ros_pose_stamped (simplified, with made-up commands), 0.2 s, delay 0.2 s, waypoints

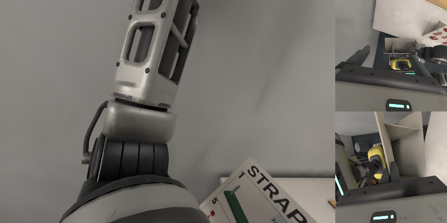R 241 14 280, -46 35 -82, 87 0 -49, 3. L 375 150 531, 0 0 -100, -21 -98 0, 110. Base. Head 74 29. Camera 66 87 510, 25 84 -48, 96 -28 0
right_pose: {position: {x: 0.2414, y: 0.0143, z: 0.2795}, orientation: {x: -0.704, y: -0.642, z: 0.058, w: 0.298}}
right_gripper: {position: 0.0027}
left_pose: {position: {x: 0.3748, y: 0.1503, z: 0.5311}, orientation: {x: 0.994, y: -0.107, z: -0.001, w: 0.002}}
left_gripper: {position: 0.1100}
base: {forward: 0.0000, left: 0.0000, turn_left: 0.000}
head: {pan: 1.284, tilt: 0.503}

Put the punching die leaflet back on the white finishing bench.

right_pose: {position: {x: 0.2406, y: 0.0139, z: 0.2804}, orientation: {x: -0.699, y: -0.645, z: 0.063, w: 0.300}}
right_gripper: {position: 0.0000}
left_pose: {position: {x: 0.3752, y: 0.1497, z: 0.5313}, orientation: {x: 0.994, y: -0.108, z: -0.002, w: 0.004}}
base: {forward: 0.0000, left: 0.0000, turn_left: 0.092}
